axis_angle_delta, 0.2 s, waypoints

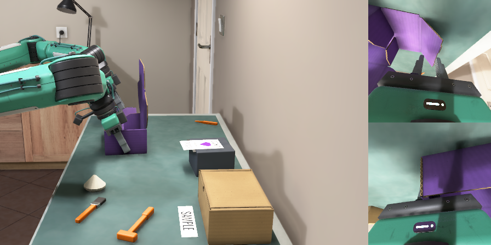R 579 -81 35, 43 -6 -90, 12 99 -1, 9. L 619 239 87, 47 -10 -88, 15 99 -3, 31. Base. Camera 358 -1394 518, 29 91 -29, 96 -29 2

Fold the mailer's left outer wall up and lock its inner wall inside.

right position: 0.4 -0.1 -1.0; rotation: -0.20 -0.98 -0.05 2.0; gripper: 0.6
left position: -0.3 -2.8 0.4; rotation: -0.62 0.39 -0.68 1.3; gripper: 2.0
base: 0.0 0.0 0.0
